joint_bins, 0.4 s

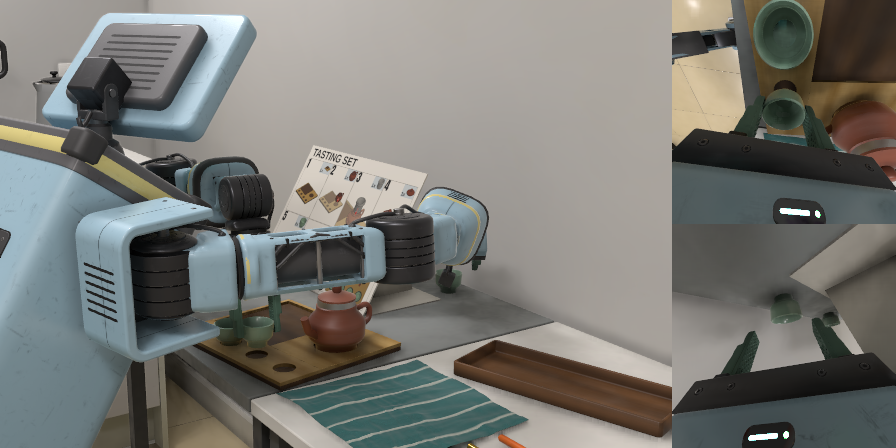R joints 126 30 -98 58 -67 35 155, 797 -170 70, 60 51 -62, -66 75 -2, 75. L joints 126 -6 -83 103 93 -85 2, 321 -150 61, -7 -18 -98, 95 -31 -1, 52. Torso joints 286. Base. Camera -592 -1235 579, 69 68 -24, 70 -71 0

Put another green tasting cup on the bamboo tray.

128 128 128 128 128 128 128 174 126 129 119 130 124 136 128 91 128 128 128 128
